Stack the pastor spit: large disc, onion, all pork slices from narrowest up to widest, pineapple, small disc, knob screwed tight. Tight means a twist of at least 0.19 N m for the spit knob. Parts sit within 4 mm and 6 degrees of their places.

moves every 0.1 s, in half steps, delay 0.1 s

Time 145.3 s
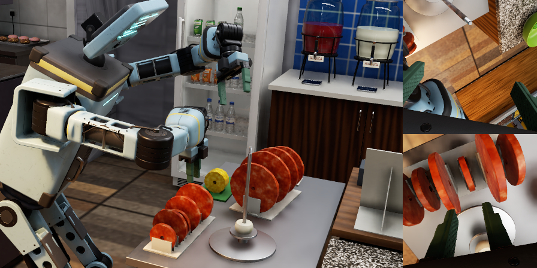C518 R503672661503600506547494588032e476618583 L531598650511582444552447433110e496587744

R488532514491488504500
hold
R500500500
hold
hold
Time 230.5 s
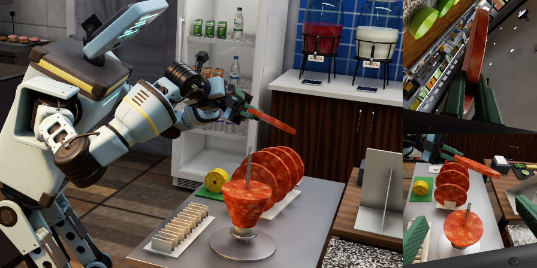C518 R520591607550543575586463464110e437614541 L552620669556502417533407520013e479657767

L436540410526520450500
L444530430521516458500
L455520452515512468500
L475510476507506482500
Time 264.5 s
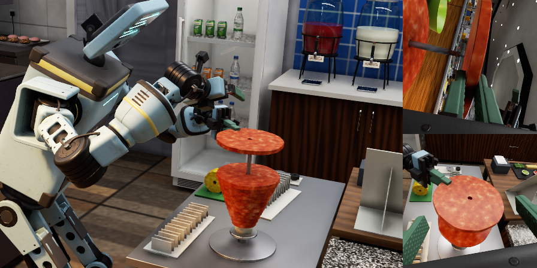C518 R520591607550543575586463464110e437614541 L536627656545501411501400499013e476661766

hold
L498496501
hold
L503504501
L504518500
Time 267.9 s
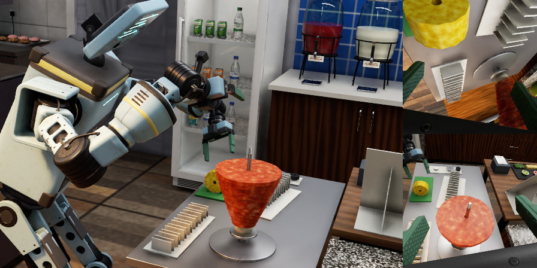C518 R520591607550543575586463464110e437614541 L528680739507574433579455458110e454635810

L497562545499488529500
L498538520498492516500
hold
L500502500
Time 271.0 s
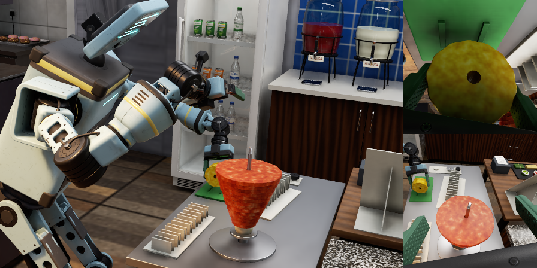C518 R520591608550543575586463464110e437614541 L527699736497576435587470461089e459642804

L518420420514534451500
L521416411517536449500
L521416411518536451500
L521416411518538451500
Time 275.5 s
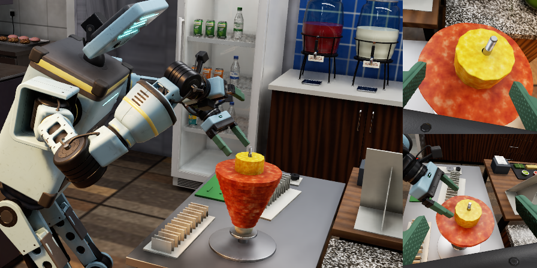C518 R520591607550543575586463464110e437614541 L537638651564564458445500416106e498618751

L468476614e471496606
L473480594
L480486571
L489492540
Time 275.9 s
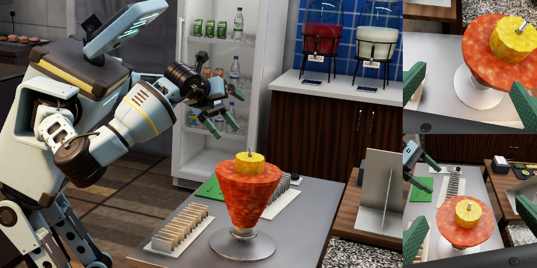C518 R520591608550543575586463464110e437614541 L530633674564564458445500416106e492617773

hold
hold
hold
hold
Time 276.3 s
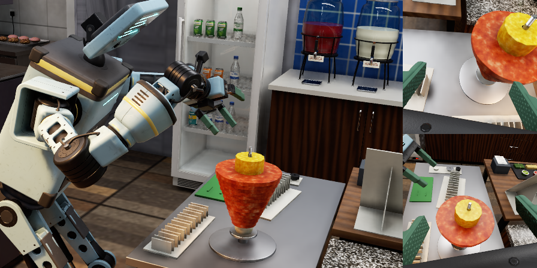C518 R520591607550543575586463464110e437614541 L529632679564564458445500416106e490617778

B501503495
B502509486
B504515476
B505520467
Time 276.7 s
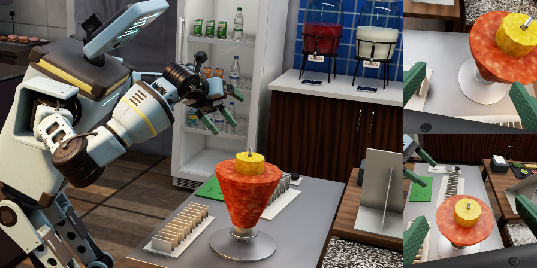C518 R519591606551543574585463462110e435614542 L529632678563564457444500417106e492617777

B506524458
B508528451
B509531447
B509534443
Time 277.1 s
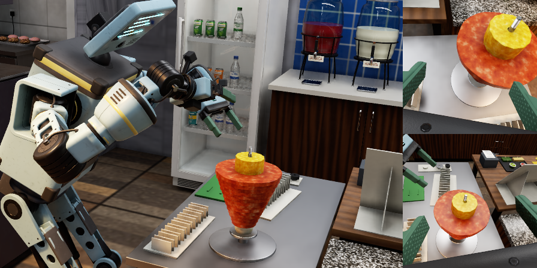C518 R514591601560543568580463452110e422614547 L532632671557564449434500425106e507617774

B509535441
B510535441
B510534443
B509531446
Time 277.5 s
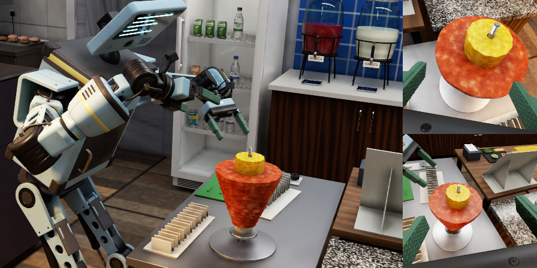C518 R504591596571543556570463439110e405614559 L535632661548564440422500438106e529617767

B508528451
B507525458
B505520466
B503515474
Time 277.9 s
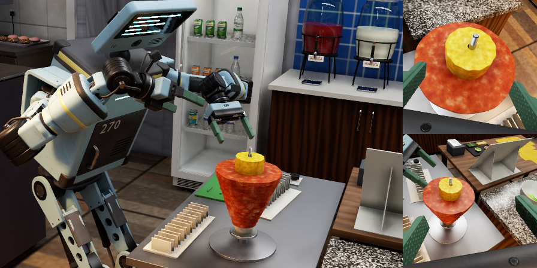C518 R496591592579543544560463429110e392614570 L536632652538564433413500450106e546617757

B502510484
hold
hold
hold
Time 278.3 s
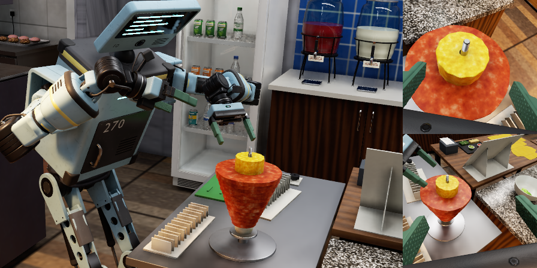C518 R493591591581543540556463426110e388614575 L536632649534564431411500455106e551617754

hold
hold
hold
R500486526495496498500 L509510511497490512478
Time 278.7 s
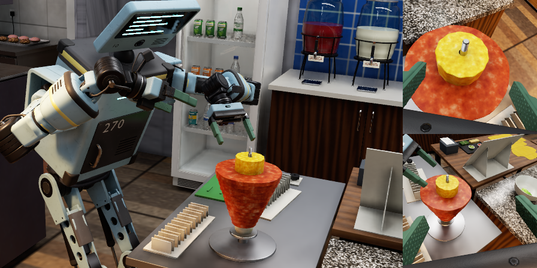C518 R493591591581543540556463426110e388614575 L536632649534564432411500455106e551617754

R500472556488492497500 L519518524493476525500
R502458586483490496500 L530528539489466535500
R505450602479486496500 L536534548485458541500
R502448608476484495500 L542536552483454542500
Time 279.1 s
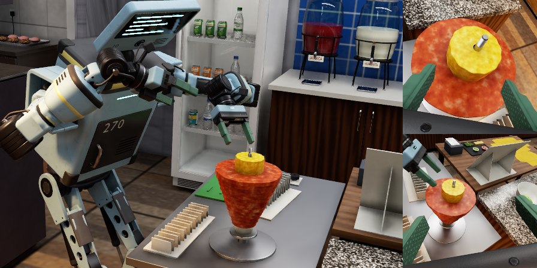C518 R493585602580544541559457432110e391611575 L540636654534567434420483442084e551620759

R501448604475484493500 L542538552482452540500
R501458584481488495500 L542540554482450538500
R501468563488490497500 L546540557481450536500
R500482535 L547542560478450535500
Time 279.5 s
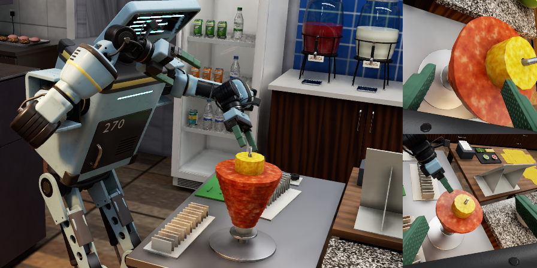C518 R493575623577548541563444447110e402602576 L549644665536569437455454424084e549627772

R500494511497498499500 L548546562478450535500
R500500500 L550546566478450535500
L552548571478450535500
L553552578481452536500
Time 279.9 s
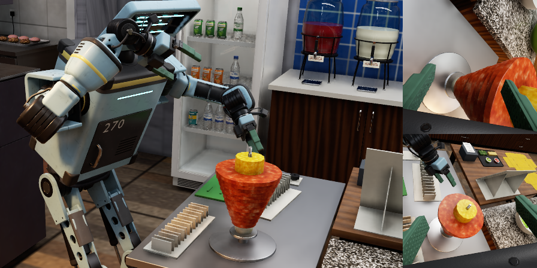C518 R493572628577549541564441450110e405600576 L560654679541569440501434425084e543632788

L553554584480452539500
L554556590482452538500
L552558595484452539500
L551556600488454542500
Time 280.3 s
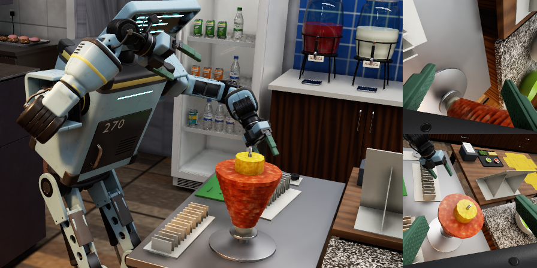C518 R493572628577549542564441450110e405600576 L573668700541573446550432447084e534627808

L549556605488456542500
L544554608491460541500
L540554609495462539500
L537550612499462538500
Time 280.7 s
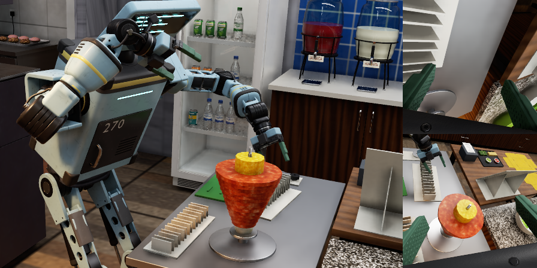C518 R493572628577549542564441450110e405600576 L582679720534580451580448470084e529620816

L533548614500464537500
L529546618502466534500
L525544620503466532500
L521538621504466529500
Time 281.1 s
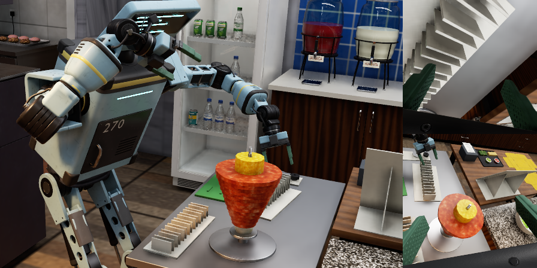C518 R493572627577549542564441450110e405600576 L589690745523588458596473495084e525614820

L518536623503468527500
L516532624503468523500
L512530619504470520500
L509524603504476514500
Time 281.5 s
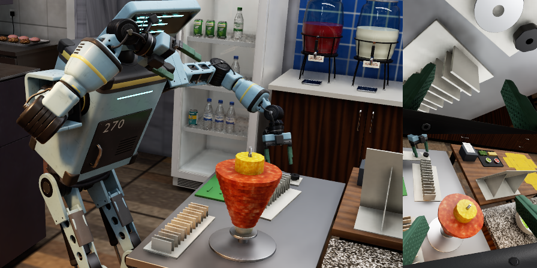C518 R493572628577549542564441450110e405600576 L593698772514592464598493519084e523611822

L506516576502482510500
L503508542
L501504513501496502500
hold
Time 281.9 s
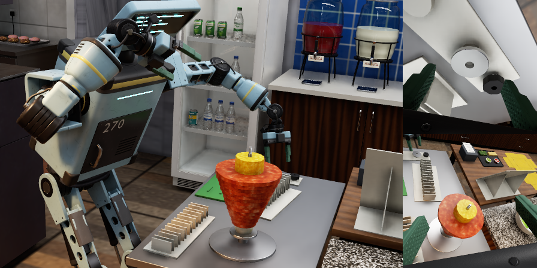C518 R493572628577549542564441450110e405600576 L594702789511594467594500533084e523611822

L499500498
L499504498
L502526490
L506550482
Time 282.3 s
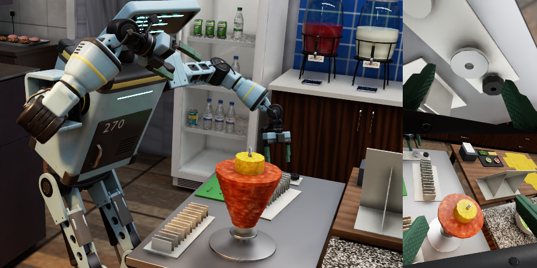C518 R493572628577549542564441450110e405600576 L594702789511594468594500533084e523611822

L509556481
L509546485
L503526492
hold
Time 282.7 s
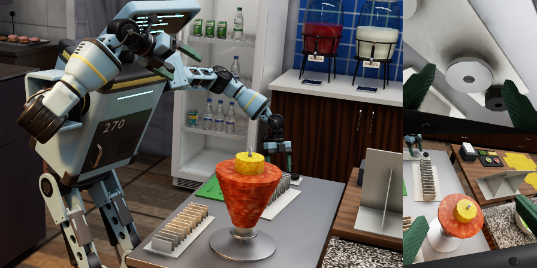C518 R494572628577549542564441450110e405600576 L596713785511594467594501533084e525620819

hold
L500500500500500500460
L500500500500500500460
L500500500500500500460
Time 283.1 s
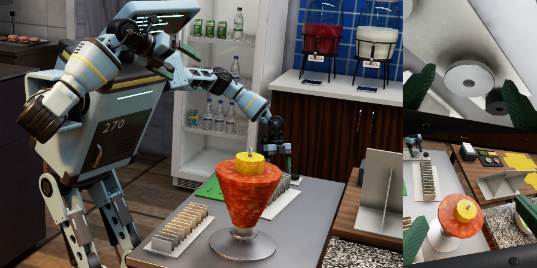C518 R493572628577549542564441450110e405600576 L596714785511594468594500533080e525621819

L500500500500500500460
L500502500500500500490
L500502500500500500490
L500502500500500500490
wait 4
L500476500
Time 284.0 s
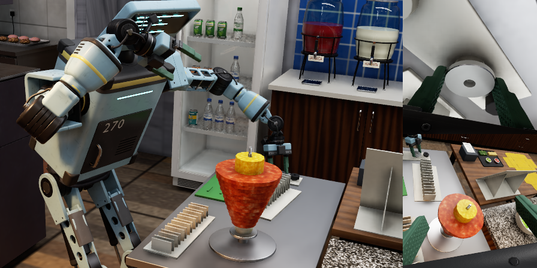C518 R493572628577549542564441450110e405600576 L596714785511594468594500533059e525621819

L499454494500502500500
L502442473500508504500
L498446449498516512500
L497442421496516515500
